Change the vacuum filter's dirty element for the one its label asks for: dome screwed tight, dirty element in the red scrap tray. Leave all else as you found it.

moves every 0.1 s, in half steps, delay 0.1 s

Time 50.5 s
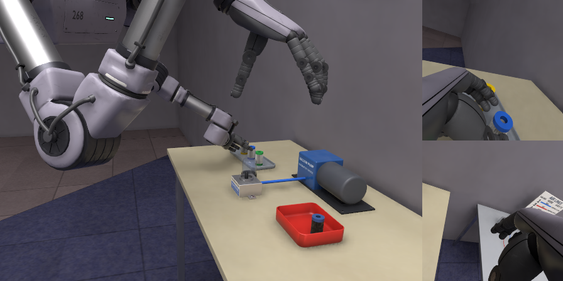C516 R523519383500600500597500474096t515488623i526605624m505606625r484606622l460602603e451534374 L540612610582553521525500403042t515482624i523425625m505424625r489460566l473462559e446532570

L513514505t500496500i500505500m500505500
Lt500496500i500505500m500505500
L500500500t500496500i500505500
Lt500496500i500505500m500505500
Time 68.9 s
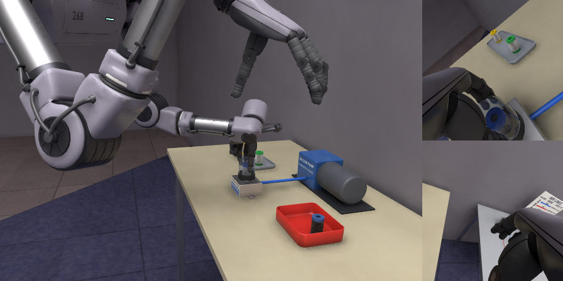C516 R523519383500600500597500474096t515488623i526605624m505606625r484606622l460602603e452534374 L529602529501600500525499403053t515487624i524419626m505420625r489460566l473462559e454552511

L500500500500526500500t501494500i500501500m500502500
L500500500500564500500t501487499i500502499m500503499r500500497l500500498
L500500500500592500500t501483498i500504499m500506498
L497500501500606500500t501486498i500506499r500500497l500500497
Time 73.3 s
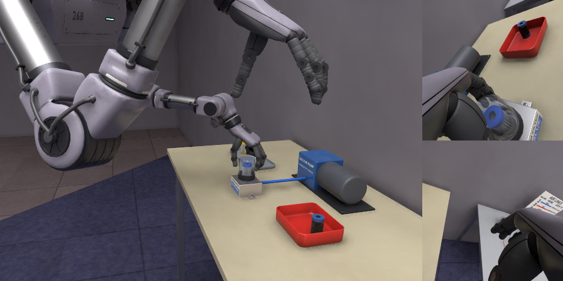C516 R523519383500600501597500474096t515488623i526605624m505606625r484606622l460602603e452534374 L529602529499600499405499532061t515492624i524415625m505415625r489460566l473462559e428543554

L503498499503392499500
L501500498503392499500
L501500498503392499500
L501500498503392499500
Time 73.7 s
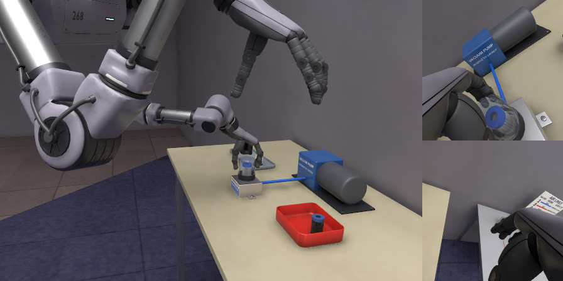C516 R523519383500600500597500474096t515488623i526605624m505606625r484606622l460602603e452534374 L529602529499600499410499456061t515492624i524415625m505415625r489460566l473462559e426551530

L503500499502390501500
L503500499502392501500
L502498501502390501500t500497500i500503500m500503500
L501498498501392503500t500495500i499505500m500505500
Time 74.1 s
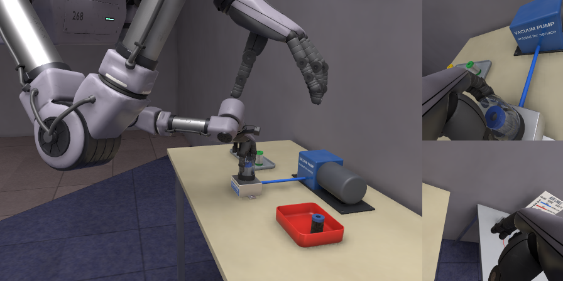C516 R523519383500600500597500474096t515488623i526605624m505606625r484606622l460602603e452534374 L529602529501600499465499406061t515492624i524415625m505415625r489460566l473462559e438553515

L501498498503404503500m500505500
L502498501503432503500t500496500i500505500m500505500
Lt500501500i500505500m500505500
L497500501499506502500t501495500i500502500m500502500
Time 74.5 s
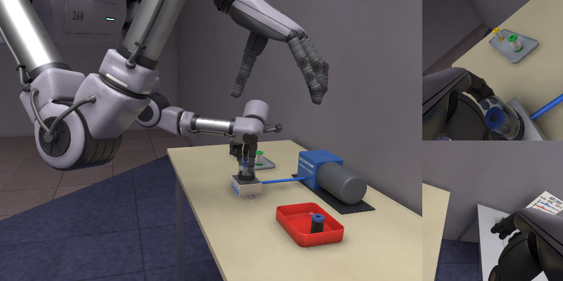C516 R523519383500600500597500474096t515488623i526605624m505606625r484606622l460602603e452534374 L530602529501600500528500404053t515488624i523420625m505420625r489460566l473462559e455551511

L498500499500538500500t501489499i500503500m500503499r500500498l500500498
L499500497500572500500t501483498i500504500m500504499r500500497
L500500500500596500500i500506499l500500497
L499500502500606500500t500485498i499509499m500508498r500500497
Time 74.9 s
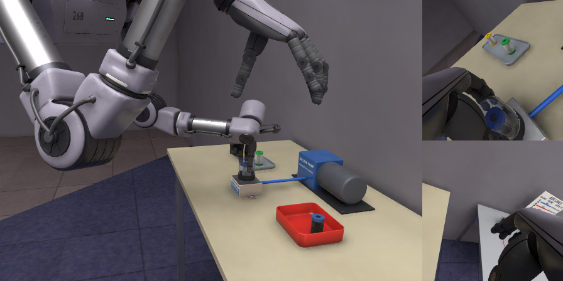C516 R523519383500600500597500474096t515488623i526605624m505606625r484606622l460602603e452534374 L529602529500600500506500400050t515486624i523421626m505421625r489460564l473462558e449552511

L499500502500608500500r500500497l500500498
L499500502501608498500l500500498
L499500502499608497500t500485498r500500497l500500498
L499500502498608499500
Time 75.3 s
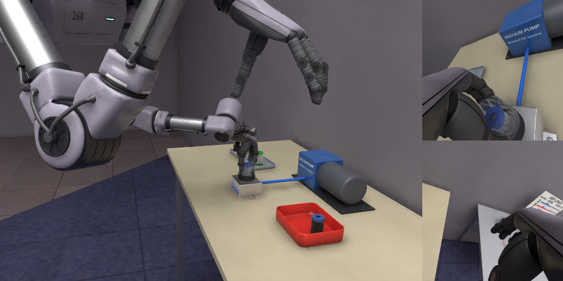C516 R523519383500600501597500474096t515488623i526605624m505606625r484606622l460602603e452534374 L529602529499600500436500423049t515486624i523421625m505422625r489460561l473462555e432553519

L499500502500610500500r500499497l500499498
L498500499498608499500
L498500499498606499500
L497500501498606499500r500499499l500499498
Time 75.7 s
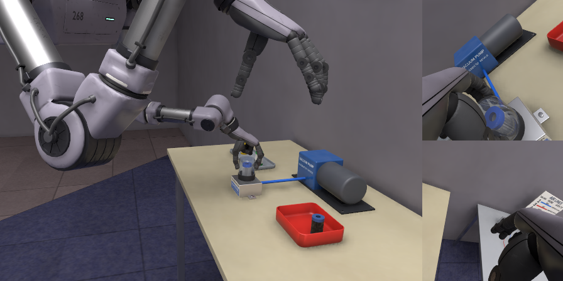C516 R523519383500600501597500474096t515488623i526605624m505606625r484606622l460602603e452534374 L530602529499600501401500489049t515486624i523421625m505422625r488459558l473461553e425548539

L497500501498608499500
L497500501497610501500
L497500501499608502500r500499499l500499499
L497500501499608502500
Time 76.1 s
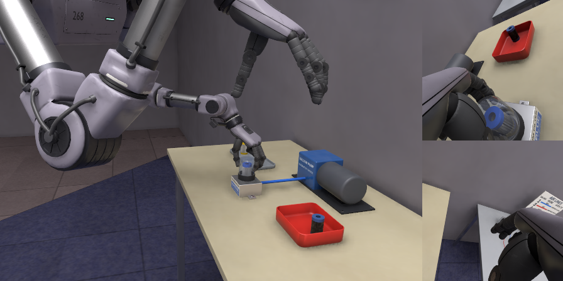C516 R523519383500600500597500474096t515488623i526605624m505606625r484606622l460602603e452534374 L530602529501600501420500560049t514485624i523421625m505421625r488459557l472461551e433540561

L497500501499608504500
L497500501499610504500
L497500501499610504500
L497500501499606502500
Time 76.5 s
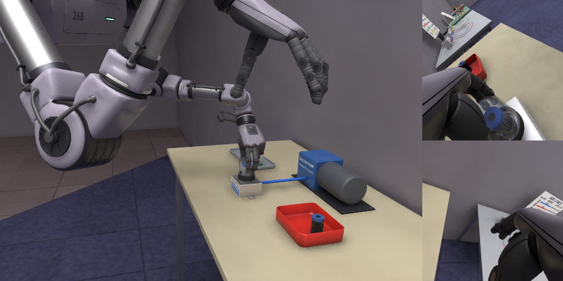C516 R523519383500600500596500474096t515488623i526605624m505606625r484606622l460602603e452534374 L530602529501600501484499599049t514485624i523421625m505421625r488458556l472460551e450537564

L497500501499600502500t502491499i500505499m500505499
L497500501499578502500t501499500i500501500m500501500
L498500499501550503500t501500500i500499500m500499500
L497498501501518503500t500501500i500499500
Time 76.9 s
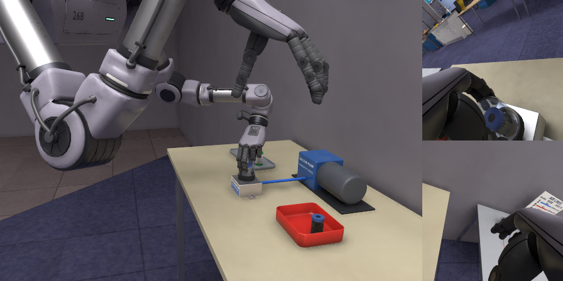C516 R523519383500600500597500474096t515488623i526605624m505606625r484606622l460602603e452534374 L530602529501600499549500587050t514486624i523421625m505421625r488458556l472460551e465540551

L499500502501490503500i500499500m500499500
L499500502502464501500i500498500m500498500
L500500500500440500500t500503500i500496500m500495500
L500500500500416500500t501504500i500495500m500494500r500501504l500502503
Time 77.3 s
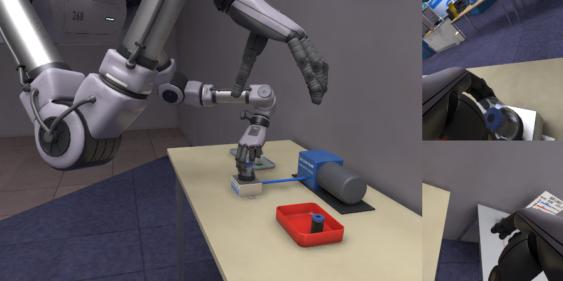C516 R523519383500600500597500474096t515488623i526605624m505606625r484606622l460602603e452534374 L529602529500600500547500588054t514488624i524419625m505419625r488458556l472460551e466540551

L500500500500400500500i500497500m500497500r500502506l501503505
L498500499499394497500r500502508l501502506
L498500499499394497500t501500500l500501505
L500498500499394497500r500500504l500500504
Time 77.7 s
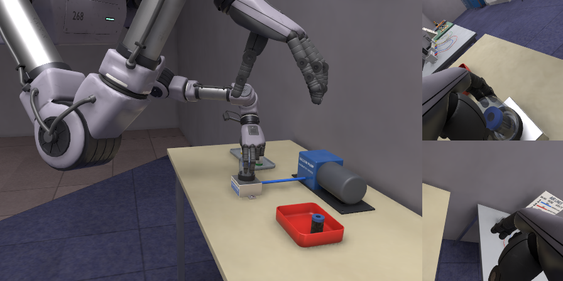C516 R523519383500600501597500474096t515488623i526605624m505606625r484606622l460602603e452534374 L529603529499600501484499599062t514492624i524415625m505415625r489460562l473463555e451537564

L501498496499392497500
L500500496499392497500
L500500496500392496500r500500501
L501498498501394496500
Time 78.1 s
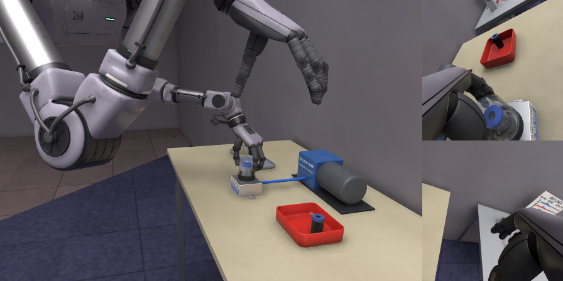C516 R523519383500600501597500474096t515488623i526605624m505606625r484606622l460602603e452534374 L529603529498600500421498561061t515491624i524415625m505415625r489460565l473463559e434539562

L501498498501390496500
L501498496501394498500
L501498496501394498500
L501500498503390499500
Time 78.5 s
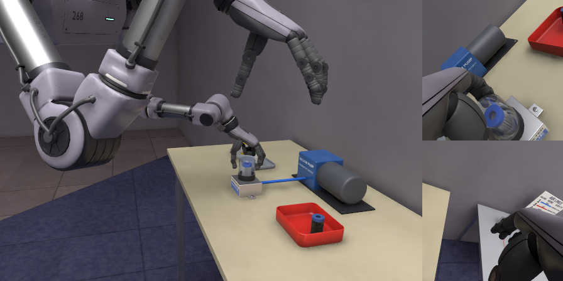C516 R523519383500600500597500474096t515488623i526605624m505606625r484606622l460602603e452534374 L529602529499600499400499492061t515491624i524415625m505415625r489460566l473462559e425548541

L503500499503394499500
L503498499503392499500
L503498499503392499500
L501498498502392501500
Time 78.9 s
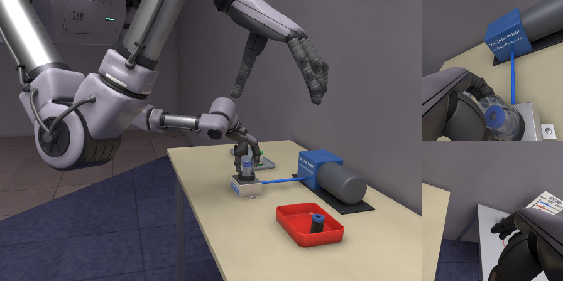C516 R523519383500600500597500474096t515488623i526605624m505606625r484606622l460602603e452534374 L529603529500600499433499426061t515491624i524415625m505415625r489460566l473462559e431553521

L503498499502390501500t500497500i500503500m500503500
L503498499502392501500t500494500i500505500m500505500
L502498501502404501500m500505500
L500498500501434503500t500495500i500505500m500505500
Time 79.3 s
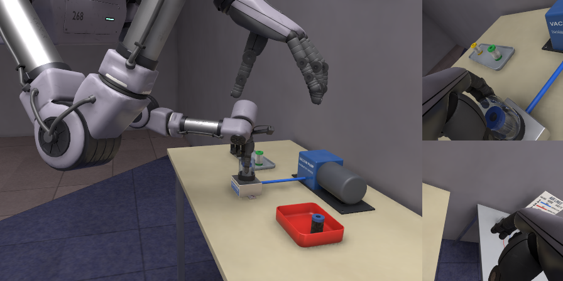C516 R523519383500600500597500474096t515488623i526605624m505606625r484606622l460602603e452534374 L529603529501600499502499400056t515489624i524418625m505417625r489460566l473462559e448552511

L499498502501462503500t500501500i500505500m500505500
Lt501495500i500502500m500501500r500500499
Lt501489499i500503499m500502499r500500497l500500498
Lt502483498i500504499m500504498
